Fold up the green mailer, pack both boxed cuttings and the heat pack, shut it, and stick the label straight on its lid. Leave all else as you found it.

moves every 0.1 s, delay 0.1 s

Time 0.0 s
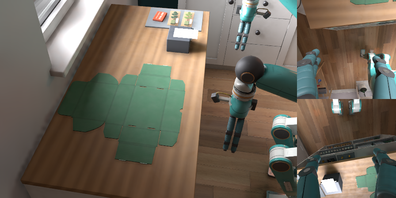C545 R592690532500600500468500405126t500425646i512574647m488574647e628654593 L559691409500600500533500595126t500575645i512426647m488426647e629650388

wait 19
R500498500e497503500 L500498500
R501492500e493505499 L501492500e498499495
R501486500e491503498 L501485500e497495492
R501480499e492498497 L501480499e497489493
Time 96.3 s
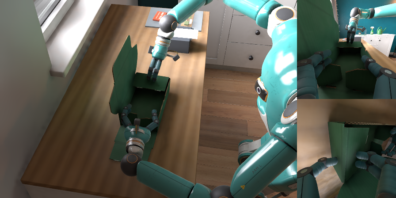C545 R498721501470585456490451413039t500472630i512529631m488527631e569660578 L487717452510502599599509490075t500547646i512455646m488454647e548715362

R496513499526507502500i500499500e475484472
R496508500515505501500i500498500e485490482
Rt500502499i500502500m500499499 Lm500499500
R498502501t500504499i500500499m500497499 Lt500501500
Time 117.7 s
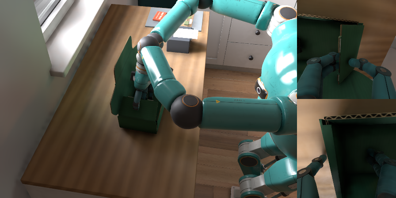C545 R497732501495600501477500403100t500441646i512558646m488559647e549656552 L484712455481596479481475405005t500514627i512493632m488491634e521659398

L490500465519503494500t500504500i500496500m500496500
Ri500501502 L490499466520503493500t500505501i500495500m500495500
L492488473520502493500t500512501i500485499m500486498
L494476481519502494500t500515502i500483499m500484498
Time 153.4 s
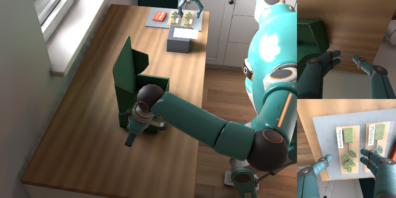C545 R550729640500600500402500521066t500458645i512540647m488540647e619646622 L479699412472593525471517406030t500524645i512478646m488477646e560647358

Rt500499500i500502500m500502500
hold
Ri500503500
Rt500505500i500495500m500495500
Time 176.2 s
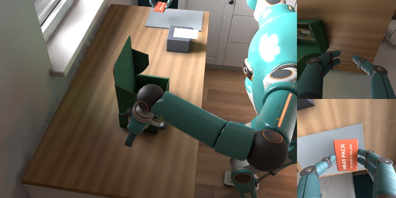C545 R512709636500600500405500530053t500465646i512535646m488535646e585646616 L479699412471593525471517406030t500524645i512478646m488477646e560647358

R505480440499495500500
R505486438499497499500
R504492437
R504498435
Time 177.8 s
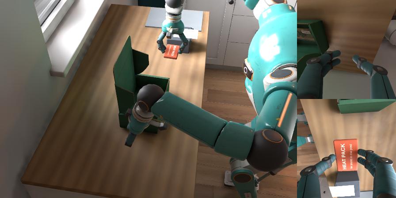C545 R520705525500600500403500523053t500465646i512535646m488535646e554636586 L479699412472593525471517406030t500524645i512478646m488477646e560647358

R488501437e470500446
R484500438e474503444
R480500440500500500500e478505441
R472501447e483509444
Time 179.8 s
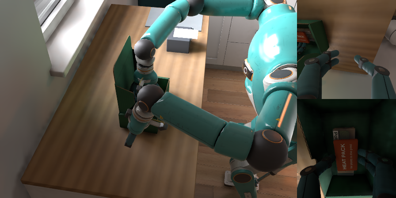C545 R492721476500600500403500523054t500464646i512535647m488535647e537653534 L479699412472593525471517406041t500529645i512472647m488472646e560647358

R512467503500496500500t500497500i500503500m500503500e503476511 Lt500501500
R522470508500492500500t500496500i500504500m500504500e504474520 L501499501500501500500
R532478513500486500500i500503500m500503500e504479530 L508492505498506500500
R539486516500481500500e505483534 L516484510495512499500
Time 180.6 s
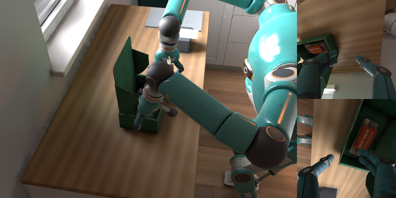C545 R511704486495600504403496477063t500459646i512539647m488540647e540638552 L491686419480596521444506417045t500532645i512470646m488470646e560645359

R503498517508467506500e505491511 L522473521494510498500
R503497517508467506500 L514479522498494497500
R503497518508467506500 L505485524501479496500
R503498518508467506500 L499490525503469496500
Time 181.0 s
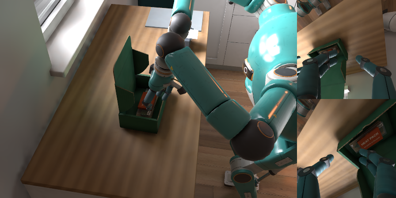C545 R512703494482598511426494433063t500459646i512540647m488540647e542634557 L499675429484597516440503420045t500532645i512470646m488469646e553644363

R503498518508467506500 L496493526505465497500e482495516
R503497516507470506500 L495493525505464497500
R502497513506476505500 L495492525505464497500
R501499510505483503500e506496511 L495493525505465497500
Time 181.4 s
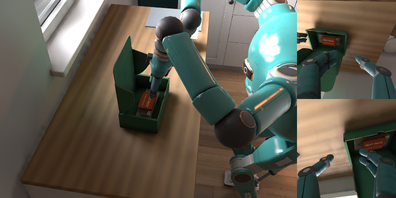C545 R513702501468594509465498406063t500459646i512540647m488540647e545633566 L498672440482597514487512401045t500532645i512470646m488469646e545642370

R501500505503491501500 L495494525505464498500
L495493525505464498500
L495492525505464497500
L495493526505465497500e486490524
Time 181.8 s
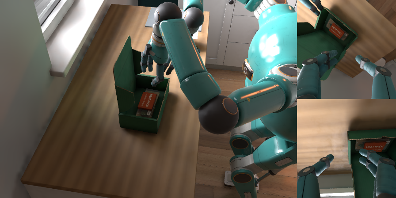C545 R514702503465593509477501403063t500459646i512540647m488540647e547632570 L496669451479597511539518410045t500532645i512470646m488469646e536641379

L495493526505464497500
L495492525505464497500
L495493524505465497500
L495493523505468498500
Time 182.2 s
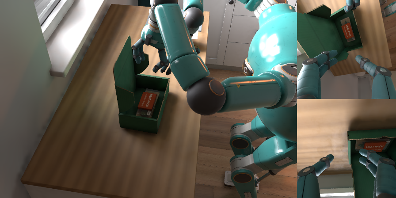C545 R514702503465593509476501403063t500459646i512540647m488540647e547632569 L493665462480598507580521444045t500532645i512470646m488469646e530637391

L496495519504474499500
L497496513503481499500
L499498506501490499500
L500499502
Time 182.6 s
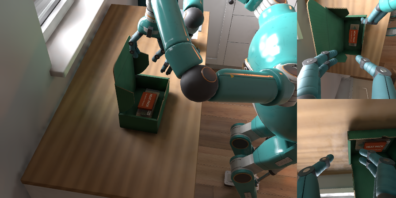C545 R514702503465593509476501403063t500459646i512540647m488540647e547632569 L492663470480598505595520477045t500532645i512470646m488469646e527634400

hold
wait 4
L499500499
hold
hold
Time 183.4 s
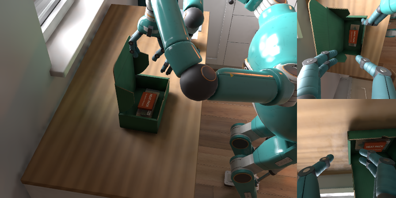C545 R514702503465593509476501403063t500459646i512540647m488540647e547632569 L492663470480598504595520477045t500532645i512470646m488469646e527634401

hold
R495509498t500505500i500495500m500495500 L491496502t500492500i500508500m500508500
R491518496 L482492505t500488500i500512500m500512500e498496511
R489525496500499500500t500505500i500495500m500495500 L475490507501500500500t500488500i500512500m500512500e497494516
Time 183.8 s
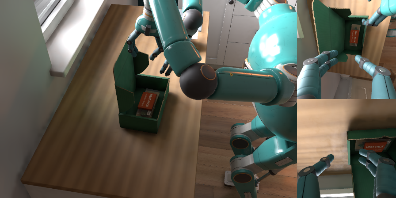C545 R512705502466593509476501403057t500462646i512536647m488537647e545634568 L488662470480598504595520477033t500525645i512476647m488475646e526633403

R489527497t500505500i500495500m500495500 L473490507t500496499i500503499m500503499e496496518
R492526498t500505500i500495500m500495500 L474493507t500485495i500511497m500511497e496497519
R495523499t500505500i500495500m500495500 L476497506t500496499i500503499m500503499
R497520500t500506500i500495500m500495500 L479500505t500488496i500510497m500509497
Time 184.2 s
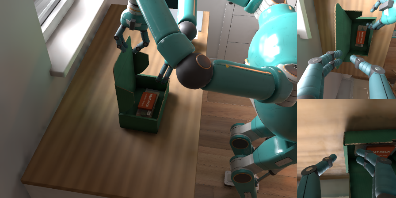C545 R508715501465593509477501403048t500467646i512532647m488532647e543639566 L478659473481598505595520477013t500514643i512484645m488484645e525632409

R497517500t500506500i500495500m500495500 L482503505t500502502i500499501m500499501
R499511501t500506500i500495500m500494500 L488508503t500506503i500497502m500497502
Rt500506500i500495500m500494500 L493511502
Rt500506500i500495500m500495500 L496514501
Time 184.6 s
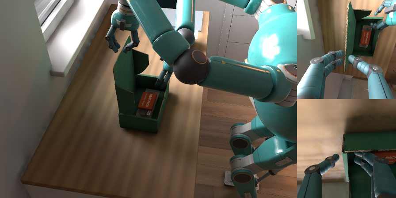C545 R507721501465593509477501403035t500474646i512526647m488526647e541644566 L471661474480598505595520477014t500515645i512485646m488485646e523633415

Rt500506500i500495500m500494500 L498516501
Rt500506500i500495500m500494500 L499516500
Rt500506500i500495500m500494500 L499513500
Rt500506500i500495500m500494500 L499508500
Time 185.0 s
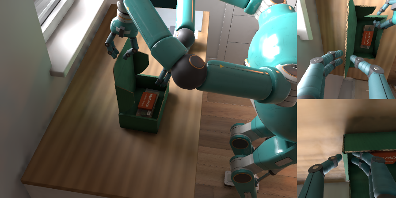C545 R507721501465593509477500403019t500483646i512520647m488518647e541644566 L470668475480598505595520477017t500518646i512484646m488483646e522637413

Rt500506500i500495500m500494500
Rt500506500i500495500m500494500
Rt500500499i500495500m500494500
Ri500495500m500494500
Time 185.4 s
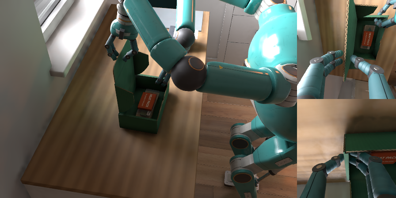C545 R507721501465593509477501403009t500487646i512514647m488512647e541644566 L470669475480598505595521477017t500518646i512484646m488483646e522637413

Ri500494500m500499500 Lt500495500i500505500m500504500
Ri500494500m500500499
Ri500499500m500498499 Lt500494500i500505500m500504500
Rt500513495i500491495m500488495 Lt500494500i500505500m500505500
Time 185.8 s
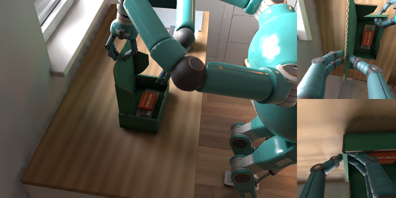C545 R507721501465593509477500403008t500485645i512510648m488511647e541644566 L470669475480598505595521477009t500513646i512488647m488487646e522637413

Rt500525487i500482490m500479490 Lt500495500i500505500
Rt500532480i500475486m500473486 Lt500494500i500505500m500505500
Lt500499500i500505500m500505500
Rt500530481 Li500500499m500502500
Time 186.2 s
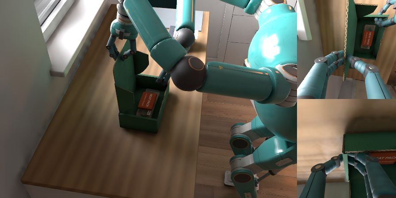C545 R507721501465593509477500403003t500488644i512508646m488508646e541644566 L470669475480598505595521477001t500509646i512491647m488491647e522637413

Lt500486493i500510495m500509496
Lt500473484i500519490m500517491
Lt500466477i500526486m500524486
Lt500469478i500526485
Lm500524486
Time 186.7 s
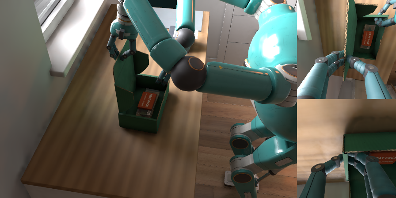C545 R507721501465593508477500403003t500488644i512508646m488508646e541644566 L470669475480598505595520477000t500506645i512493646m488492646e522637413

Lt500470479
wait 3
L508501498502500511500
L515503496504500521500
L519505494506500525500e514502455
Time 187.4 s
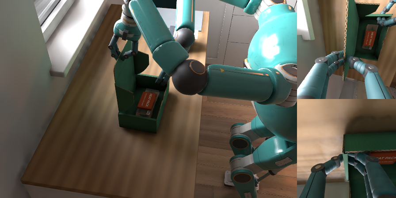C545 R507721501465593508477500403003t500488644i512508646m488508646e541644566 L472669475469595507592531478000t500506645i512493646m488492646e522638409

L518507494507499526500e516502458
L516510495506500526500t500471480m500526485
L515512495506500525500
L514515495505500523500
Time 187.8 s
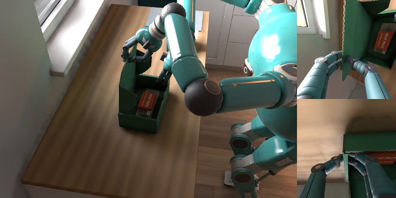C545 R507721501465593508477500403003t500488644i512508646m488508646e541644566 L479670473435575516572567482000t500505644i512491647m488491647e529639392

L513518495505500521500t500473482i500528484m500528484
L508516496503499513500
L501512498501499504500t500475484i500530483m500529483
L497510499
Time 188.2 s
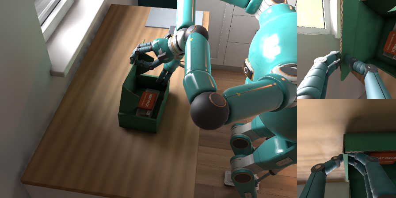C545 R507721501465593508477500403003t500488644i512508646m488508646e541644566 L484672472418554520552584488000t500503642i512490647m488489647e532643384

hold
hold
L500517497500499506500t500478487i500527485m500527485
L504524496502499513500t500483491i500524488m500523488
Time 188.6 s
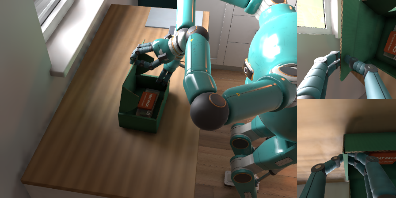C545 R507721501465593508477500403003t500488644i512508646m488508646e541644566 L484672472417552521551586488000t500503642i512490647m488489647e532643384

L505529496503500515500t500483491i500521491m500520491
L502529497503500514500t500485492i500520491m500519492
L499526499503499513500t500486492i500518492m500516493
L498524500502499511500i500517493m500515494e493539503
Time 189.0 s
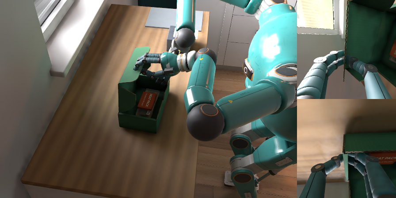C545 R507721501465593508477500403003t500488644i512508646m488508646e541644566 L487680471407530523529596493000t500504644i512489647m488489647e530652383

Rt500529482m500474485 L497522500501500508500t500486492i500516494m500514494e497538501
L495520500501500506500i500515494m500513495e499527501
L495514500t500485492
Li500514495m500512496
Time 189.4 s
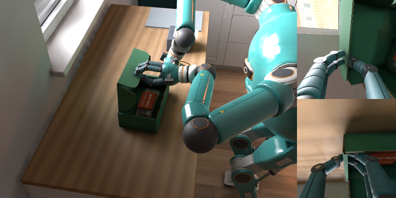C545 R507721501465593508477500403003t500488644i512508646m488508646e541644566 L486687471404516524516599497000t500506645i512489647m488489647e529666384

L498506499m500511496
hold
L498505499t500488493i500510496m500508497
L497502499498499496500t500496498i500504499m500503499
L498498499498499494500t500501500i500499500m500499500
L499495499497499493500t500502500i500498500m500498500
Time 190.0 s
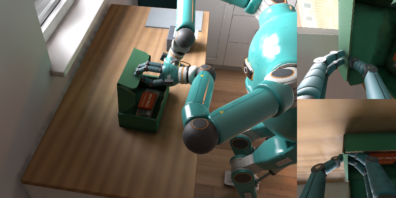C545 R507721501465593508477500403003t500488644i512508646m488508646e541644566 L486686471404517524517598496001t500507645i512489647m488489647e529666384

L503493501497500493500t500503500i500497500m500497500e499499501
L508493510497502495500t500504500i500497500m500497500e495530508
L510494513497503496500t500514500i500489499m500489499e495561515
L505496501498500495500t500521500i500480498m500479499e503577516
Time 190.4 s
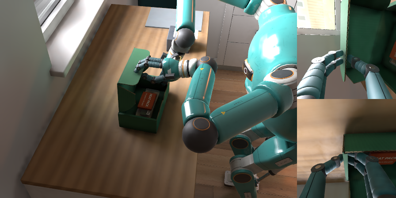C545 R508721501465593509477500403003t500488644i512508646m488508646e541644566 L488683473407526524525597493009t500510646i512484648m488484647e528668385

L502497493499499496500t500521500i500476498m500475498e511581522
R500500499 L504492497499500498500i500480498m500482499e511577539
L505492499499499498500i500493500m500497500e513571555
L504500495498498494500i500503501m500505501e516560556
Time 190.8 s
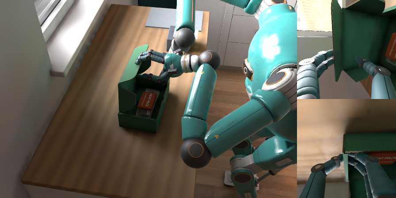C545 R507721501465593509477500403003t500488644i512508646m488508646e541644566 L490681472408532524531595491054t500532646i512461646m488461646e530701395

L506501495498500492500i500508501m500507501e498504515
L508498494498499490500m500506500e477445471
L507494493497497490500i500504500m500505500e475427465
L506490495496498487500m500502500e482432481
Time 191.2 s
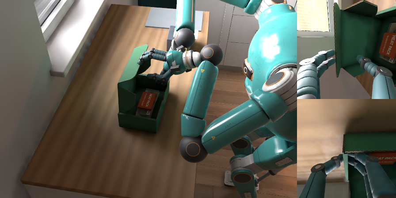C545 R507721501465593509477500403003t500488644i512508646m488508646e541644566 L494679470413544522543590489052t500534646i512465647m488466647e527696399

L504481501495499480500e483427494
L502473504494499475500i500501500e485425504
L498469508493499470500e489432514
L493470513492500467500e493438523
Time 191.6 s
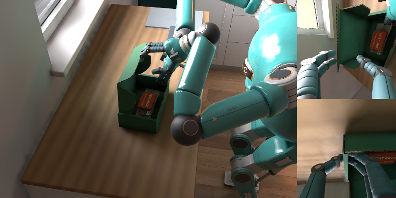C545 R507721501465593509477500403003t500488644i512508646m488508646e541644566 L495671471430570516568572484051t500534646i512466647m488467647e520665400

L484477521493500470500e496446527
L474487527495500474500e497458532
L471493528496500478500
Re500499501 L473496525497500483500e500474538
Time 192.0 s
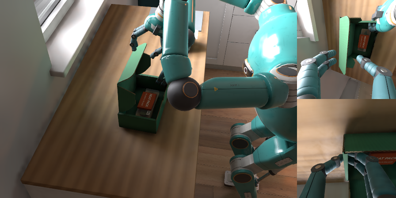C545 R507721501465593509477500403003t500488644i512508646m488508646e541644566 L489664479463592508590538478050t500534646i512467647m488467647e519649410

L474499523497500485500e503474537
L475498522497500486500e505477544
L478506520497500486500e506485546
L482512516498500489500e506493539
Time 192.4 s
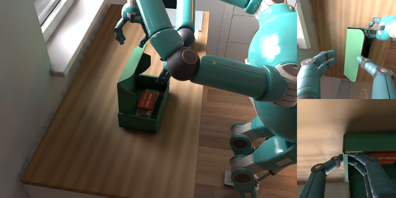C545 R507721501465593509477500403003t500488644i512508646m488508646e541644566 L479663489487599503596513477050t500534646i512467647m488467647e520638428

L491520508499500493500e503499517
L501525501499500496500e499501497
L511521496e498500480
L519515494e497501473
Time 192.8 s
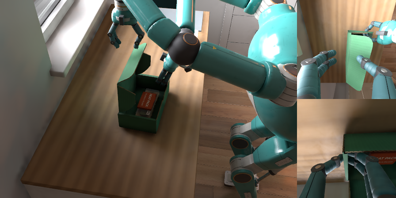C545 R507721501465593508477500403003t500488644i512508646m488508646e541644566 L475671493500600500597500477050t500534646i512467647m488467647e521637438

L523513493e498501472
L524513493
L522511494
L518509495
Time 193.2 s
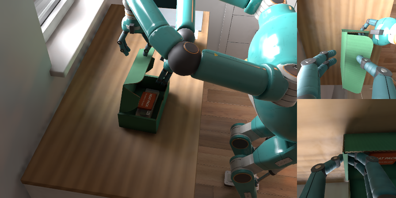C545 R507721501465593508477500403003t500488644i512508646m488508646e541644566 L486677490500600500597500477049t500533645i512467647m488467647e520637424

L510506497
hold
Lt500502500
hold
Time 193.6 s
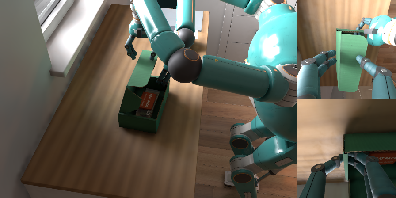C545 R507721501465593508477500403003t500488644i512508646m488508646e541644566 L489679489500600500597500477049t500533645i512467647m488467647e520638422

R500499500t500521489i500483492m500480490
R500497500t500507497i500495498m500494497
R501496500t500499500i500501500m500501500
R501494500t500498500i500502500m500502500
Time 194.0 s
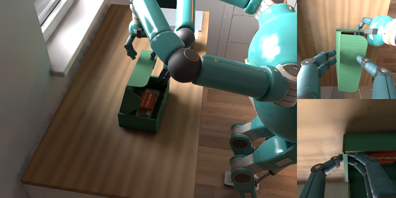C545 R507721501465593509477500403005t500487645i512509646m488509646e541644566 L489679489500600500597500477050t500534645i512467647m488467647e520638422

R503490499t500497500i500503500m500503500
R507482498t500497500i500505500m500505500
R511475501498500500500t500494500i500508500m500508500
R514475516492498500500t500496500m500507500e518486534
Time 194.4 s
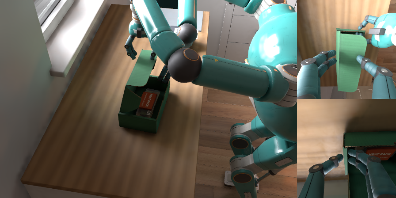C545 R509715501465593508477500403013t500483645i512513646m488513647e542641566 L489679489500600500597500476050t500534645i512467647m488467647e520638422

R512478532485495500500t500498500e531494560
R504484540480494499500e541506572
R491489540478495497500
R473492534479496495500
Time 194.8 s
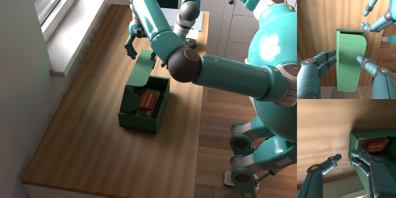C545 R512706515467592479484473405022t500480645i512519646m488519647e559641595 L489679489500600500597500476050t500534645i512467647m488467647e520638422

R459493527480496493500 L501501500t500501501
R453495520480496493500 L505505499
R453497512481497494500 L510508498
R454502499484498495500e480523486 L513509497
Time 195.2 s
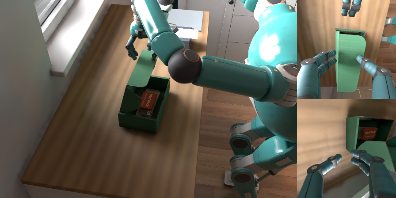C545 R496703523477586455485451414022t500480645i512519646m488519647e563648602 L491680489500600500597500476050t500534646i512467647m488467647e520638421

R456506486488498496500e474520476 L513509496
R459510475490499498500e470522469 L512510496500501500500t500501500
R464514470491500498500e473522467 L512512497
R472522468493500499500e477523468 L512512497
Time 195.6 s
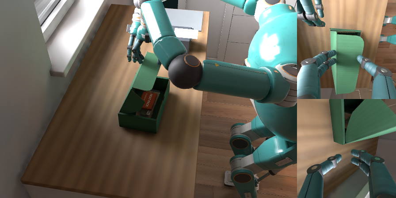C545 R477706516484577439483437424022t500480645i512519646m488519647e552658592 L496684488499600500597501475052t500536646i512467647m488467647e520640417

R480526467494500500500e482522471 L512511497t500499499
R490531469496501500500 L511512497
R496529473498501501500 L510512497499500499500t500498499
R502521481 L510512497
